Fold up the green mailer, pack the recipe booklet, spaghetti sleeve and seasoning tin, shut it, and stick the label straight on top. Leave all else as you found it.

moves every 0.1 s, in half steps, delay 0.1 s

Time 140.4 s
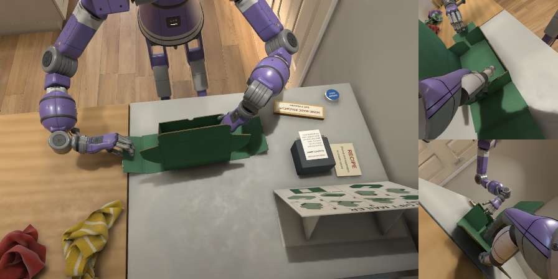C563 R421747363560579487579444525027t515525625i521568625m504568625r487568621e365702428 L523739381530595505592470524000t564404580i523419605m505416611r486422606e563701445

Rt500504500i500496500m500495500r500495500
Rt500498500i500496500m500495500r500495500 Lr498495503
Ri500496500m500495500r500495500 Li501496501
Ri500496500m500495500r500495500
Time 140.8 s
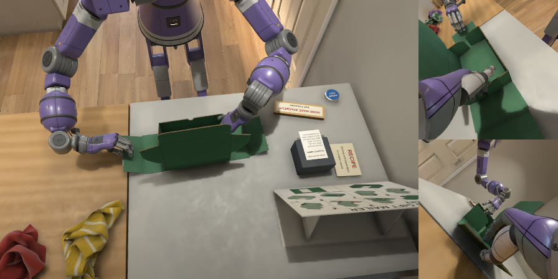C563 R421747363560579487579444525016t515529624i521560625m504561625r487561621e365702428 L523739381530595505592470524000t564404580i523419605m505416611r487423606e563701445

Ri500496500m500495500r500495500 Li502497501r497495502
Ri500496500m500495500r500495500
Ri500496500m500495500r500495500
Ri500495500m500495500r500496500 Li502498502
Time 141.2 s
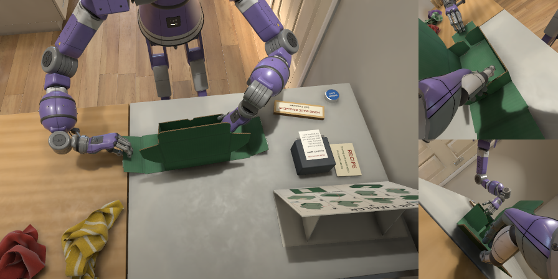C563 R421747363560579487579444525013t515528624i521556625m504555625r487555622e365702428 L523740381530595506592470524000t564404580i523419605m505416611r487422606e563701445

Rt500502500m500499500
Rt501509499i499497499m500499499
Rt500504500i500498500m500499500
Rt500502500m500500501r500499500 Lr497494502
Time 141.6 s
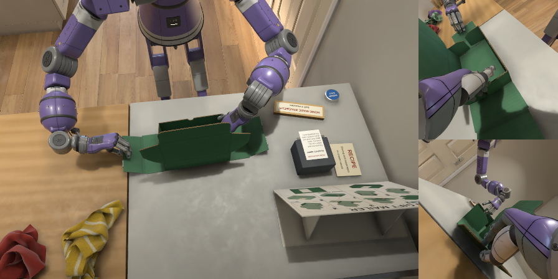C563 R421747363560579487579444525005t515531624i521551625m504551625r487551622e365702428 L523740381530595506592470524000t564404580i523420605m505416611r487422606e563701445

Rt501509498i499494498m500498499r500495500
Rt502520493i499489495m500495497 Li503497502
Rt503525490i499486493m501494496
R503500498501500502500t502522492
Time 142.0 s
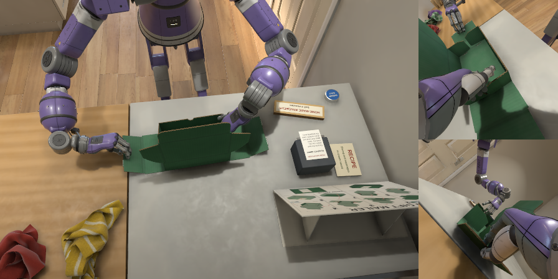C563 R421746363560579487579444525001t515534624i521551625m504549624r487548622e365702428 L523740381530595505592470524000t564404580i523420605m505416611r487421606e563701445

R512484500499504513500t501522491i495483492m500495498
R523466502496506524500t498523491m500498500 Li502497503r497496501
R529458505495506529500
R534456504496506531500t500522491m501496498
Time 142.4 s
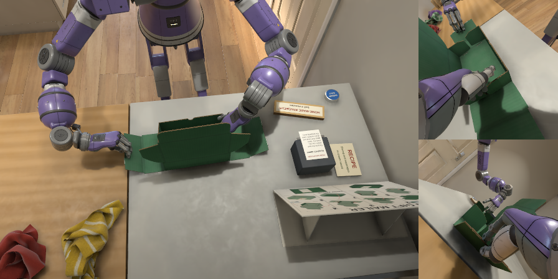C563 R424743363553583484584451523000t517536624i524550625m504547623r487546622e361699429 L523740381530595505592470524000t564404580i523420605m505416611r487421606e563701445

R541456505496508531500
R551456505496510534500r501496498 Li502496502
R555458508494510535500 Lr497496503
R558458508496510534500 Li502495502r497497503
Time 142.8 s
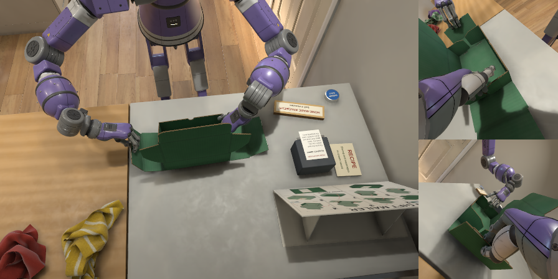C563 R431734364530593480594473519000t516536623i523548625m505548624r487548622e356690428 L523740381530595506592470524000t564404580i523421605m505416611r487421605e563701445

R558468508496508531500t502522491i497487494
R558480508497508528500r502494497
R558484508497508525500
R556486506497508525500i499489495r502492496
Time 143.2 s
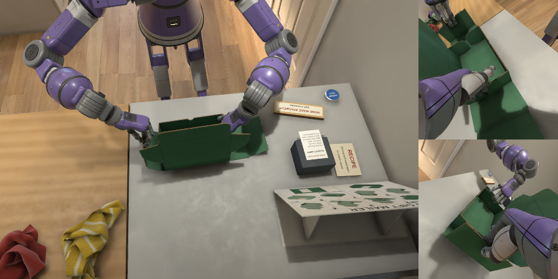C563 R442727366506597475599498514000t515535624i520547624m505548624r486549623e360688419 L523740381530595506592470524000t564404580i523420605m505416611r487423606e563701445

R554494506498508523500
R554502506497508521500 Lr497495503
R551506505499508520500i502491496r503491495 Li502496501
R547506503499506520500
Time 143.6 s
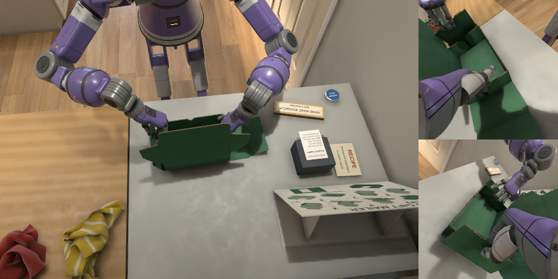C563 R453725368486595472598517508000t514534624i518546624m505548624r486550623e375691407 L523739381530595506592470524000t564404580i523420605m505416611r487423606e563701445

R532506501 Lr497495502
hold
hold
R500508496502502499500 Lr497494502
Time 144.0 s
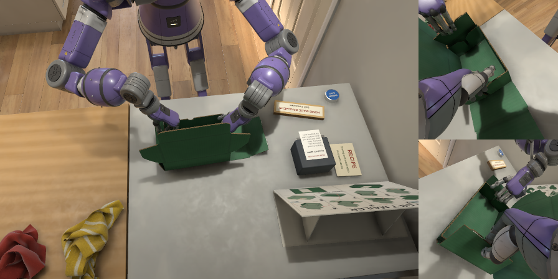C563 R458724369478593472597524507000t514534624i520546624m505549624r487551623e380692404 L523740381530595506592470524000t564404580i523419604m505416611r487423606e563701445

hold
Li502497502
R501502497500500500500t505524491i500493496r502489494
Li502497503
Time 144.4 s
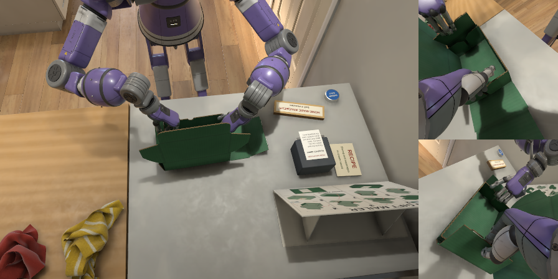C563 R458724369478593472597524506000t514534624i520546624m505549624r487551623e380692403 L523740381530595506592470524000t564404580i523419604m505416611r487422606e563701445

hold
hold
R501502497500500500500i499493497m500494496r503488494 Lr497496502
hold
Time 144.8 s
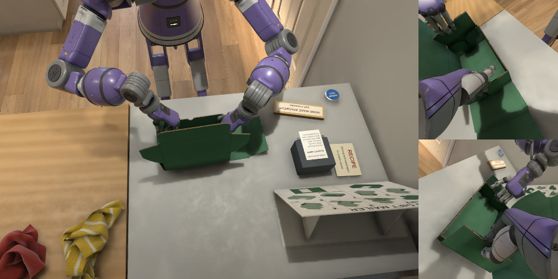C563 R459724369478593471597525507000t514534624i521546623m505549624r486551623e380692403 L523739381530595506592470524000t564404580i523420605m505416611r487421606e563701445

Rr504488494
Li502496502
hold
Rt502512497i499497499m500497499r501494497
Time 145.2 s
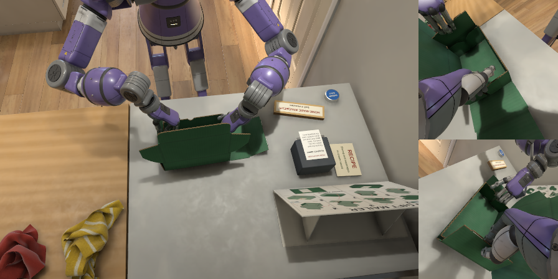C563 R459723369478593471597525507000t515534624i521546624m505548624r487550623e380691403 L523740381530595506592470524000t564404580i523420605m505416611r487422606e563701445

Rt499500500i500499500m500499500r499500500 Lr497496502
Rt500499500i500501500m500501500r499501500
Rt500499500i500502500m500502500r499502500
Rt500499499i500503499m500503499r499502499
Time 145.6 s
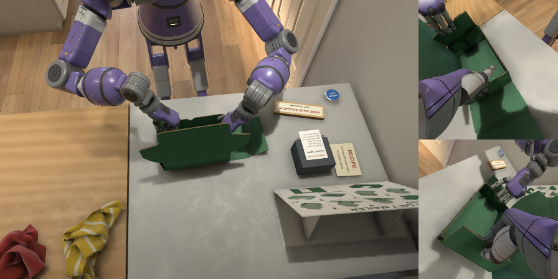C563 R459724369478593471597525507002t514531624i521547624m505549624r486552623e380692403 L523740381530595506592470524000t564404580i523420605m505416611r487422606e563701445

Rt500498500i500503500m500503500r500503500
Rt501493500i501514501m500513501r500512500
Rt501492500i500515502m499513501r501511500 Lr497497502
Rt501493500i500512501r501509499 Li502495502
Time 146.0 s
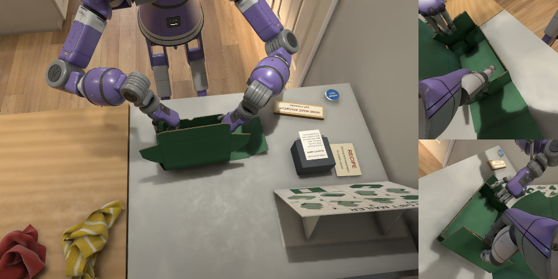C563 R458724369478593471597525507011t514528624i521552624m505555624r486557623e380692403 L523740381530595506592470524000t564404580i523420605m505416611r487422606e563701445

Rt501497500r501504499
R492496495505500492500t502495500i500506500m500506500r501506499
R473486491508496478500t502490499i500511500m500511500r501510500
R452478488507492470500t501484499i500515500m500515500r500513500 Lr497495502
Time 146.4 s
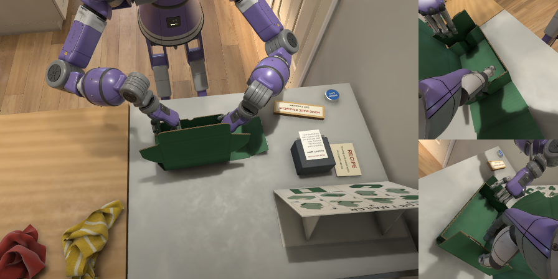C563 R457723368482594472598521507034t515518624i521567625m504567625r487568621e376691406 L523740381530595506592470524000t564404580i523419605m505416611r487423606e563701445

R436474486504492466500t500481498i500515500m500515500r500514500
R425478484504492469500t499492500r500510500 Li502497502
R410484479504494473500t499500501
R401494476505494478500t499506501
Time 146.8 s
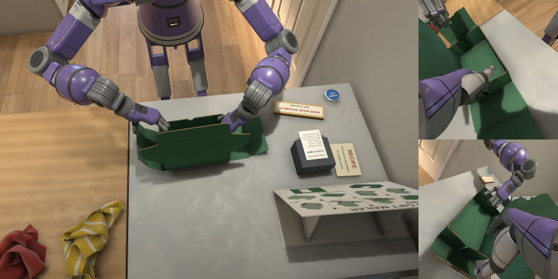C563 R444718366506597475599497514068t515501623i521583625m504584625r488584622e360685418 L523740381530595506592470524000t564404580i523419605m505416611r487423606e563701445

R397502473504494481500t500506501 Lr497495502
R402514470503496482500t500505500 Li502497501
R407526470502496484500 Lr497494502
R426548474503496486500t500502500
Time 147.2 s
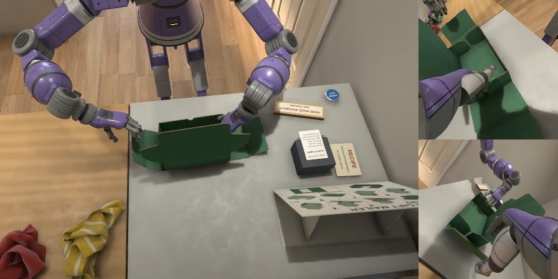C563 R423719361522595477597482517061t515508624i521584625m504584625r488584622e352681427 L523740381530595506592470524000t564404580i523419605m505416611r487422606e563701445

R450574478504496488500
R474570486502498492500 Li502497502r498495502
R490538492501498497500
hold
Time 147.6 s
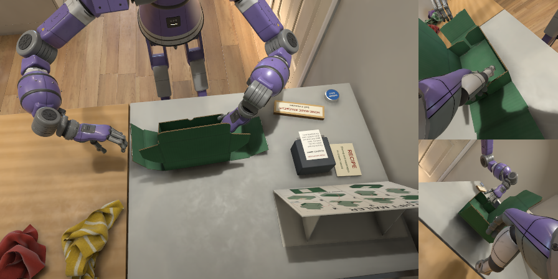C563 R414730358530593479595474519060t515509624i521584625m504584625r488584622e353686428 L523740381530595505592470524000t564404580i523419604m505416611r487421606e563701445

hold
Lr497496503
hold
hold
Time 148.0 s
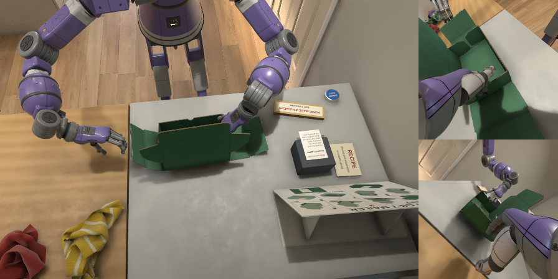C563 R413731358530593479595474519060t515509624i521584625m504584625r488584622e354687428 L523740381530595506592470524000t564404580i523419604m505416611r487421606e563701445

Li502498503r497496503
hold
Lr497496502
hold
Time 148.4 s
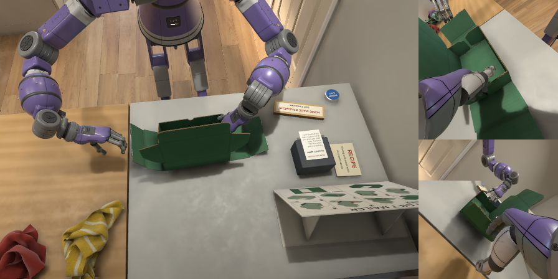C563 R413731358530593479595474519060t515509624i521584625m504584625r488584622e354686428 L523740381530595506592470524000t564404580i523421605m505416611r487422606e563701445

Li503496502
R506502498
R535510503502500496500e507508496
R564520507502498492500e516520492 Li502495502
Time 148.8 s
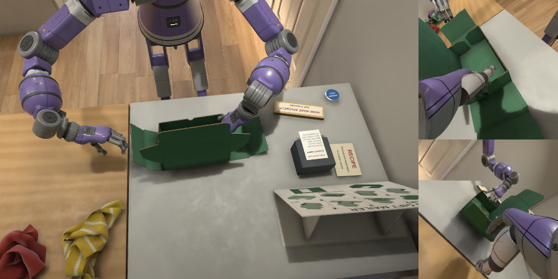C563 R416732358530593479594473519060t515509624i521584625m504584625r488584622e354687428 L523740381530595506592470524000t564404580i523421605m505416611r487422606e563701445

R563514505499498491500e517524494
R548504500496498493500
R550498501496498493500 Li502495501
R563498502497498492500m499500501 Lr496495502
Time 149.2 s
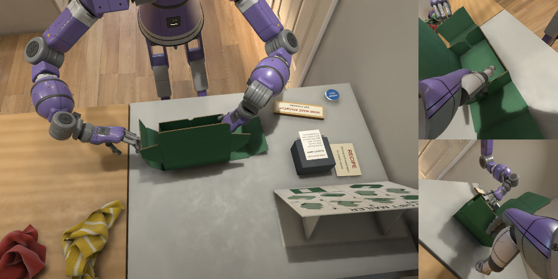C563 R428733359536591478592468521060t515509624i521584625m504584625r488584622e358692426 L523740381530595506592470524000t564404580i523420605m505416611r487422606e563701445

R580502503496498491500
R588506503492498488500
R579516501495496484500 Li502497502
R565524498499492479500
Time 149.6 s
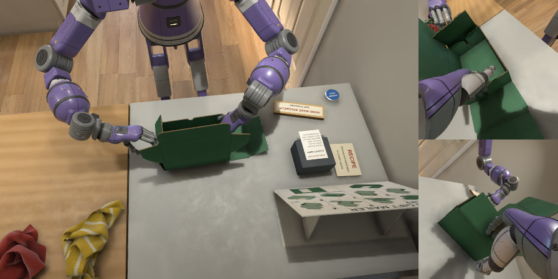C563 R445734360544586476589461524059t515509624i521582625m503584626r488584622e365699424 L523739381530595506592470524000t564404580i523419604m505416611r486422606e563701445

R547530496502490473500
R539530501502490470500t500503500i500498501m501497500r500497500e543540501
R535526513503494482500t500505500i500495500m501494499r500495500e523526506 Li502497502r497495502
R531518523501500497500t500505500i500495500r500495500
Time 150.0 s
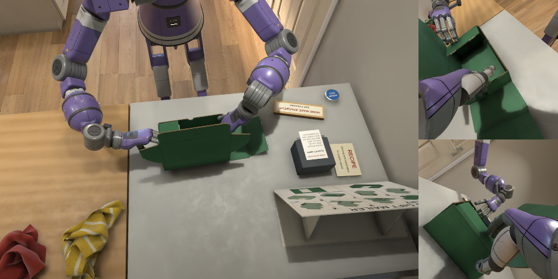C563 R454738360560577480579446529056t515511624i521581625m504583626r488583622e372706423 L523740381530595506592470524000t564404580i523419605m505416611r486422606e563701445

R521514515501504509500t500505500i501501500m500495500r500495500 Li502498503
R509510499500506519500t500504500m500495500r500495500
R505512492501508528500t501499500m500495500r500495500
R505514490501510535500m500495500r500495500 Lr498496502
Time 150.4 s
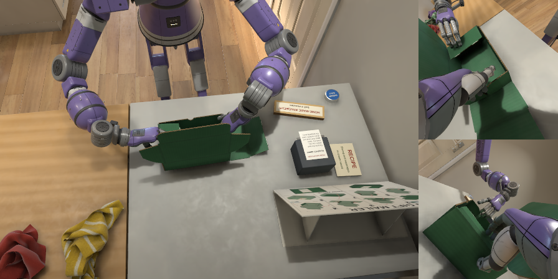C563 R457740362551583478585455526049t515515624i521581625m504576625r488576622e372705423 L523739381530595506592470524000t564404580i523421605m505416611r486422606e563701445

R507514488500512538500t500504500i500497500m500499500r500497500 Li502496502
R504512488499512536500t500508500i499496500m500499500r500499500
R502514489502510537500
R502514489505510537500t500507499i500495499m500497499 Li502495502
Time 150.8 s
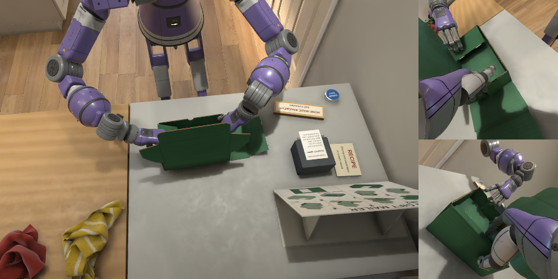C563 R457743361525594476596479518042t515519624i521578625m504575625r488573622e372700417 L523740381530595506592470524000t564404580i523421605m505416611r487422606e563701445

R502514489504510536500i500495499m500495499r500497500
R502512489505508530500t500504499m500495499
R498512489507504519500m500495500r500497500
R495512489508502509500t500503500i500498501m500497500r500498500
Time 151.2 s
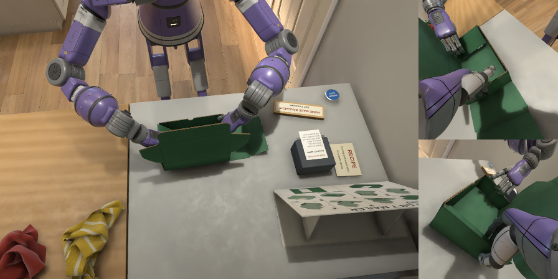C563 R457745359505598478599498513035t515523623i521574624m504572625r488570622e375698412 L523740381530595506592470524000t564404580i523420605m505416611r487422606e563701445

R494512490508500502500
R495512492t500503500i500497500m500496500r500499500
R496510493503500501500t500503500i500497500r500497500 Li503496501
Rt500503500i500497500m500496500r500499500
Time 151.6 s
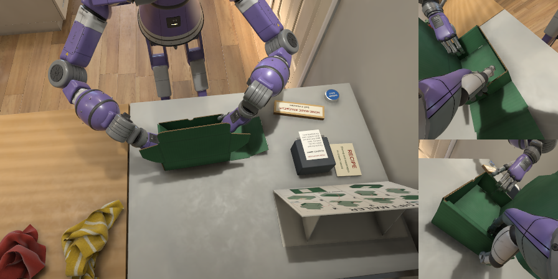C563 R455747358503598483599499513028t516527623i521571625m504570625r488568622e377698410 L523740381530595506592470524000t564404580i523419605m505416611r487422606e563701445

Rt500503500i500497500m500496500r500499500
R501502497t500503499i500496499m500496499r500499500 L501502497500500500500
Rt500504499i500496499m500495499
Rt500505499i500496499m500495499r500498499
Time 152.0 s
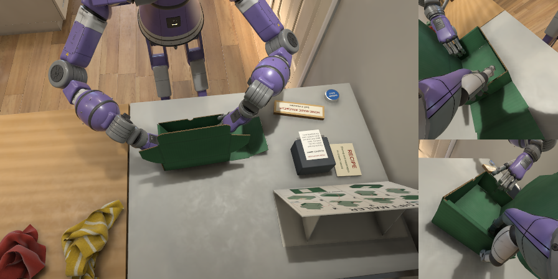C563 R455747358503599483599499513023t516529623i521568625m504567625r488567622e377698410 L523739381528596504593472524000t564404580i525417606m505416611r485420607e563701446

Rt500507499 Li500501500
Rt500508498i500496499 Lr499499500
Rt501509497i500496499m500495499 Li499502500
Rt501510497i500495499 Lr500499500
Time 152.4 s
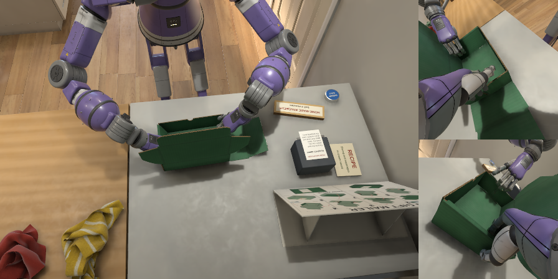C563 R455747358503599483599499513020t516531623i521566624m504565625r488565621e377698410 L523739381529596504593471524000t564404580i525418606m505416611r485420607e563701446

R502500499m500495499 L502512503506498494500i499501500r500499500
R503498498 L504524507511498491500i499501500r501500500
R502500496 L505528508512500490500i499501500
R500502496t501510498m500495499 L504526507509500492500r500499501
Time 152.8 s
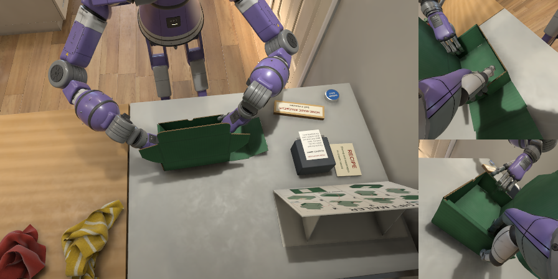C563 R455747358503599483599499513019t516531623i521565624m504565625r488565621e378698410 L524740381532595507592468523000t564404580i523422604m505416611r487423604e562701444

R498504497 L504524507i500497501
Rt501512496i500495499m500494498 Lr499497503
R501502497t501514496i500494499r500499500 Li501496501m499499500r499496503
Rt501516495i499493499m500492497 Li501496502r499496504
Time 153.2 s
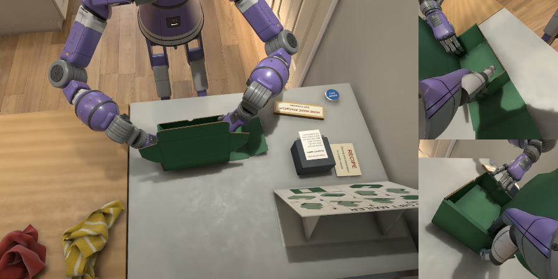C563 R455747358503599483599499513018t516532623i521565625m504565626r488565621e378698410 L524740381531595506592468524000t564404580i522421604m505417611r487424604e562701445

Rt501515495i499493498 Li502496502
Rt501517495i499491498m500491497r500499500 Lm500498500r499495504
hold
Rt502524490i500487496m500489496r500498500 L504518507r499494504
Rt502526490m500488496 L504506507i502496502
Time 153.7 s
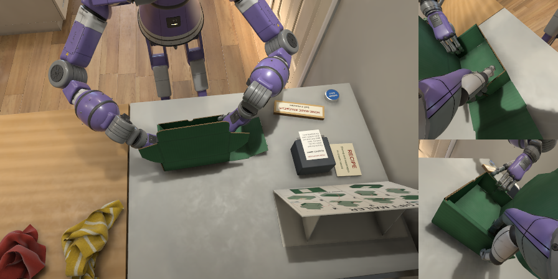C563 R455747358503599483599499513018t516532624i520565625m504565626r488564621e378698410 L524740381531595506592468524000t564404580i522420604m504416611r487423606e562701445

Rt503527489i500486496r500497499 L503496505
Rt503528488i499486495m501487495 L500486504i502497502m500501500r499497501
Rt503529487i499485495 L492468503502500496500i502499501
L482442502496500498500i500501500r501502498
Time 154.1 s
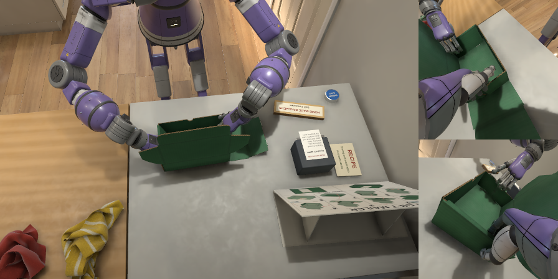C563 R455747357503599483599499513016t516533623i520564625m505564626r488563621e377698410 L524736382533594509591466523000t564404580i525417607m504416611r486418609e563700443

Rt503530487i500485495m500487495 L461442502492500498500i499502499r501503497
Rt503530486i500484495r500498500 L433466503491500501500i498502499r501503498
Rt503532485i500483494m500486495 L411488502489500502500i499502499
Rr500498500 L404496502489500502500
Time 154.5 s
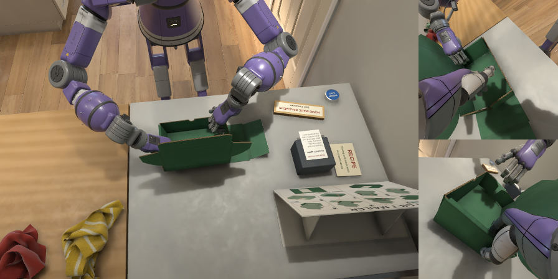C563 R455747357503599483599499513012t516535623i521562624m504562625r488562620e378698410 L513728382533594503591467525000t564404580i523419605m504416611r487421606e561699440

Rt502525489i499488496m500489496 L400498503489500502500
Rr500498500 L400500503489500502500
Rt502523489i499487495m501488495 L402500503489500502500
Rt503526487i499485494m501487494r500497499 L402500503489500502500
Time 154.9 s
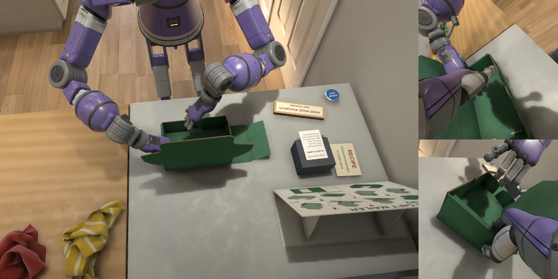C563 R455747357503599483599499513004t516540622i521559624m504559625r488560621e378698410 L489728383532595495591471528000t564404580i523420605m504416611r487421606e548704433

Rt503530484i499482493m501486494r500497499 L402500503489500502500
Rt502524489i499487495m500489495 L401500504489500502500
Rt502525488 L408506502491500504500e447506477
Rt503528485i500484494m501487494 L423520499492500503500e464496481
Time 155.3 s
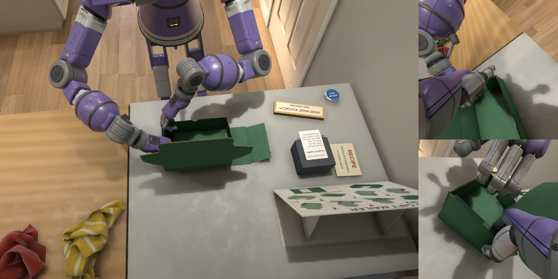C563 R455747357503599483599499513003t516540622i520559624m504558625r487559620e378698410 L471727384531594489592474530000t564404580i523420605m504416611r487421606e537706428

Rt504532482i500482492m501486493r501497499 L451524498494500502500e481496489
L477514498
Rt503531483i499482492m501485493r500498500
Ri499481492
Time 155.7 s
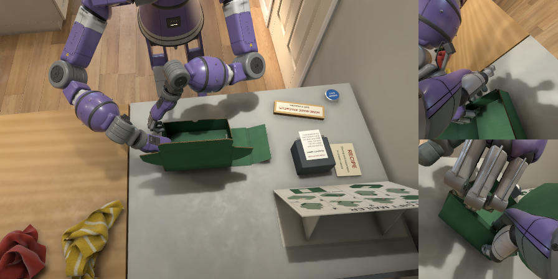C563 R455747357503599483599499513003t516540622i521558624m503558625r488558620e378698410 L462731383530594485592475531000t564404580i523420605m504416611r487421606e532705425

Rt503533481i498480491r500497499
Rt501528486i498484494m500487494r500498499 L500502500
Rt501525488i500486495m500488494
R499500503t502528486i503483494m501487494 L500502500
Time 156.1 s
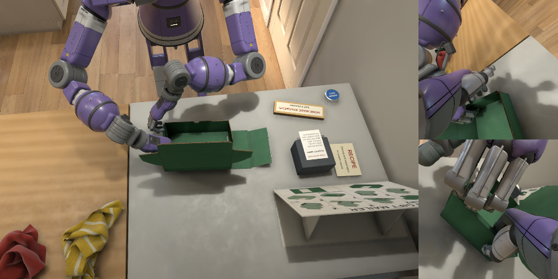C563 R455747357503599483599499513003t516540622i520559625m503557625r487557620e378698410 L462731383530594485592476531000t564404580i523420605m504416611r487421606e532705426

Rt501527486i500483493 L500502500
Rt500523489i500486494m501488494r501500500
hold
hold
R496500500500494500500t498518492i499490496m500490495 L502506499
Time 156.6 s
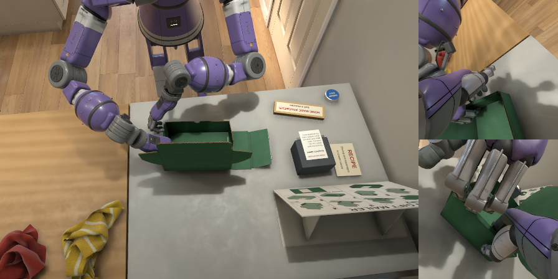C563 R455747358503599483599499513003t517540622i521559625m504557625r488557620e377698410 L462731383530594485592476531000t564404580i523420605m504416611r487421606e532705426

R494500502500486500500t497514495i499492497m500492496r499501501 L501512497
R494500499500484500500t497511496i500493498 L501514497
R494500499500484500500t496509497i500494498m501493497 L501514497
R494500499500484500500t496507497i500495498m501494497 L501514497
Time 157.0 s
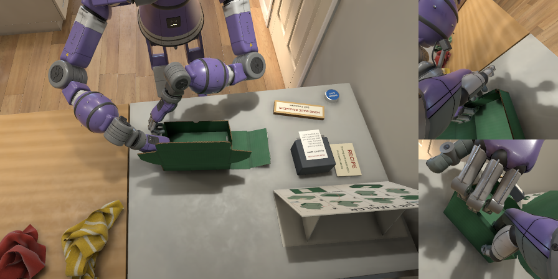C563 R454747358505599484597499523004t517539623i521560625m504557625r487558621e378698409 L462734383530594485592476531000t564404580i523420605m504416611r487421606e532706426

R496500500500486500500t496507498r500499500 L501514497
R496500500500492500500i500495499m500495498 L503516498
Rt496508497 L504520500
Rt496509496i500493498r500499500 L507526500
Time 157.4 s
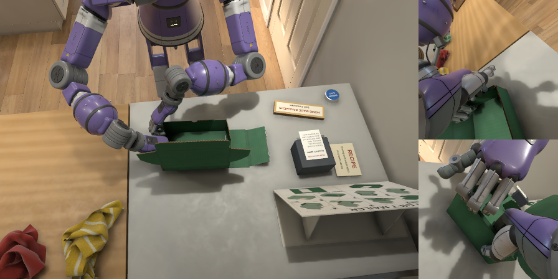C563 R453747358506599484596499529005t517539623i520560625m504557625r487558621e379697408 L462736382530594485592476531000t564404580i523420605m504417610r487421606e532707427

R500502500i500492497m500494496 L509530499
Rt496508497 L512536500m501497504
Rm500494497r500499500 L514542500
L516542502i500497502
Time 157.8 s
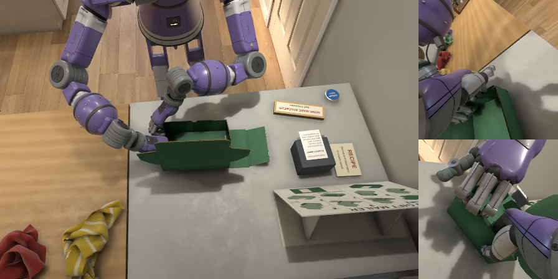C563 R453747358506598484596499529004t516539623i520560625m504557625r487557621e379697409 L462738382526595483593480531000t564404580i523422603m504420606r487421606e533708429

R499500498 Li500496503m501493508
Li500496504
Li500495504m502492509
Rt496511496i500492497m501494497r500499500 L516538502i500495505m502491510
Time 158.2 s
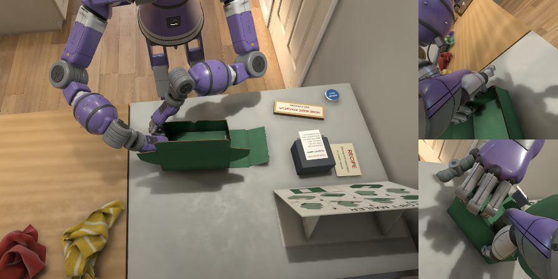C563 R453747358506598484596499529004t516539623i520560625m504557625r487556621e379697408 L462738382524595482593482531000t564404580i523422603m504420606r487421606e534709430

Rt497515494i500489496m501492496r500498499 L517528501509504487500i500494505m502490510
Rt497516493 L518516498507512486500m502490510
L519508497506514487500i500495503m502490509
Rt497515494i500488496 L518496498505514490500
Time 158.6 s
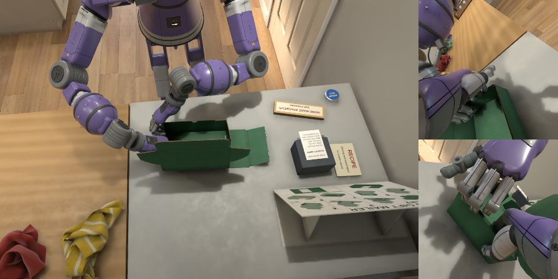C563 R453747358506599484596499529004t516540623i520560625m504557625r487554620e379697408 L463736381525595481595480524000t564404580i523417607m505415612r487421606e535707429

L512468507i500500499m501493505
R499500498500498500500 L512444511504504495500i500503498
R503500498500494500500 L543444511499502506500i500504498m499503497
R506500498500488500500 L584466505496502517500m499507495
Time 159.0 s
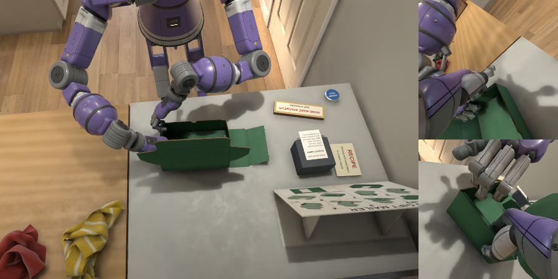C563 R453747357506598484595499531004t516539623i521560625m504557625r487554620e379697408 L468727383524595481596480519000t564404580i523418606m506409616r487421606e539703427

R511500498500486500500 L609480503495502522500i500501499
R511500498500486500500 L611482502496502524500m499503497
R508502497500488500500 L608482502495502525500
R507500496500488500500 L608482502494502523500
